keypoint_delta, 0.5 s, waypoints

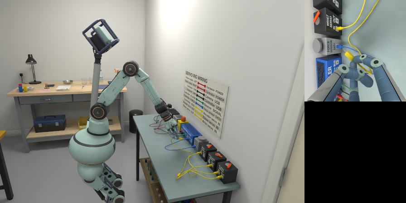R 206 685 1238, 51 84 -19, -80 54 25, 13, tips 0 28 101, 8 0 143, -8 -1 142. Base. Camera 795, 1 32 95, 100 -3 0

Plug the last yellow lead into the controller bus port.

R539528523503506558507500539t500500500i486499492m514500492 B500500500
